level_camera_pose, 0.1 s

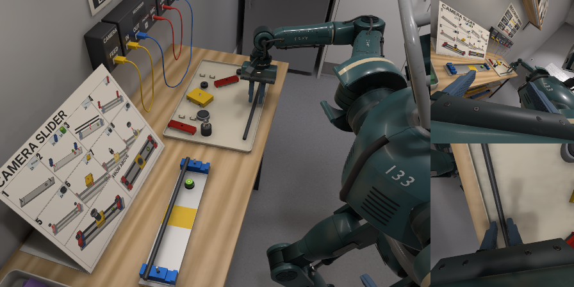R 140 765 964, -4 99 -17, -97 0 25, 22. L 150 485 177, -33 13 94, 84 -42 35, 110. Base. Camera 792, 0 71 70, 100 0 0
R535691491496599483403500525022 L538621294467513594584458535110 B500500500

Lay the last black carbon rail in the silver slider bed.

R535693491496599484403500525022
